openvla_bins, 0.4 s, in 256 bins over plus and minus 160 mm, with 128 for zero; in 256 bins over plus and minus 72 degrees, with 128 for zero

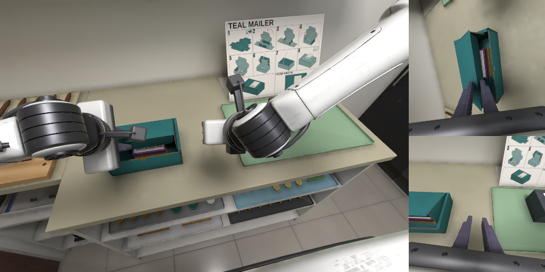R 43 -12 506, -13 -2 99, 99 -5 13, 26. L -213 15 482, -10 9 99, 16 98 -7, 19. Base. Head -12 50. Camera 1345, 0 -64 -77

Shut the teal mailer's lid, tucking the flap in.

194 99 133 96 127 144 51 129 140 133 112 130 126 60 128 128 128 128 128
